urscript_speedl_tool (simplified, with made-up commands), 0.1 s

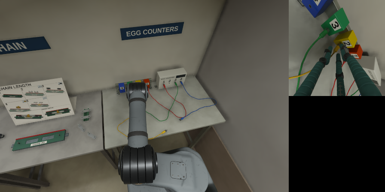R -41 839 744, -2 65 76, -29 -73 62, 32. Base. Camera 916, 0 78 63, 100 0 0

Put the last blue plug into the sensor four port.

speedl(in_tool([-0.001, 0.005, -0.072, 0.02, 0.08, -0.06]), a=5)
rq_move(192)
set_base([0.000, 0.000, 0.00])
